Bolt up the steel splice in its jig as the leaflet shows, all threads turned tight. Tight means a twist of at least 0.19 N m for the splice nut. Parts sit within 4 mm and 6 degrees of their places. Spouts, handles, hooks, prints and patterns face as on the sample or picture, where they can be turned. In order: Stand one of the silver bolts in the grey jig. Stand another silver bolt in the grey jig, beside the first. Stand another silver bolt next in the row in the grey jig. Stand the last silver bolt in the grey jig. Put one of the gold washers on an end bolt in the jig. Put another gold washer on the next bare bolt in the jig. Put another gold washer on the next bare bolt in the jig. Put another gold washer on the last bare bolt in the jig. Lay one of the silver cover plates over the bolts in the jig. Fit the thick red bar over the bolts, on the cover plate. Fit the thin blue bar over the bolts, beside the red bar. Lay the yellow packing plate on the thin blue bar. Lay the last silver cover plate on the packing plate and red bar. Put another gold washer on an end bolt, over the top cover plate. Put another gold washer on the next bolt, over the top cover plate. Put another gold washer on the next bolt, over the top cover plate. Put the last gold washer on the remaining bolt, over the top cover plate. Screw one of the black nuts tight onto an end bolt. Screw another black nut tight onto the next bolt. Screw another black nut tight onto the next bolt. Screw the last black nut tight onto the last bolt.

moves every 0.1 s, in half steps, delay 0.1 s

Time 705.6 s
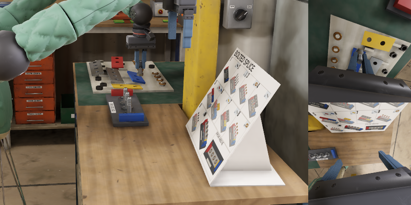C517 R517563584500600500528500404110e411564544 L488623753500600500403500475015e411532849

L474494396498506500500e545494425
R496496502 L476494396498506498500e545496423
L476494396500506498500e545496421
L474494394500506500500e545498415
L474496396500506500500e541500415
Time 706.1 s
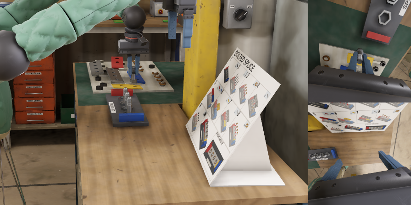C517 R517563584500600500528500404110e411564544 L482623725500600501402500481015e420528831

L474494398498506500500e539502415
L474496398498506500500e539504413
L476500406500506500500e537508415
L483512434e531514435
L489518464498502500500e523518460
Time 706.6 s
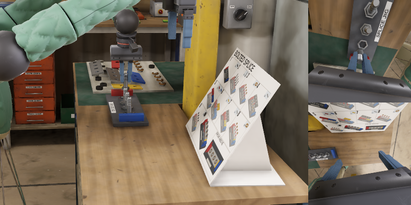C517 R517563584500600500528500404110e411564544 L476623699500600501401500487015e427526810

L496512490e516516482
Le512514490
hold
hold
hold
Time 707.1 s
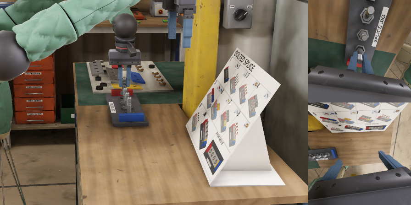C517 R517563585500600500528500404110e412564544 L476626696500600500401500487015e429527806

hold
L496510502
L496522502500502498500
L496526502
L496520502
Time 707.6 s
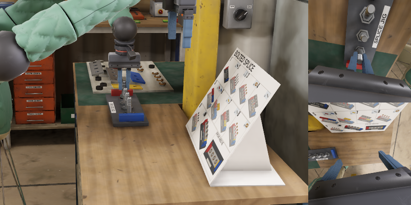C517 R517563584500600500528500404110e411564544 L476629696500600500401500488015e430528806

L496510500
hold
L498498500500500500500
hold
L498500502500500500517
hold
